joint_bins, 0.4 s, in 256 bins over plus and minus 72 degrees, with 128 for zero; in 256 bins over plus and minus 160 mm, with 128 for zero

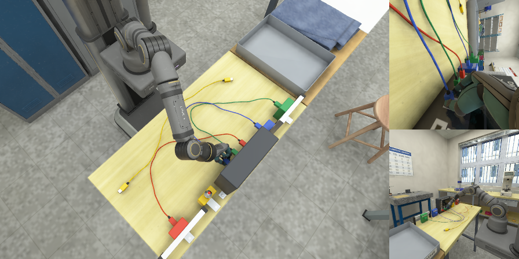R joints 12 53 -15 66 -111 -65 22, 643 -86 870, 60 -2 -80, -1 100 -3, 5, tips 13 27 103, 13 51 106, 6 38 53. Torso joints 497. Base. Camera 682 -330 1695, -24 29 -93, 73 68 2

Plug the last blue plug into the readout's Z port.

128 127 128 130 128 128 127 23 125 101 142 123 158 145 128 128 128 128 128 128 128
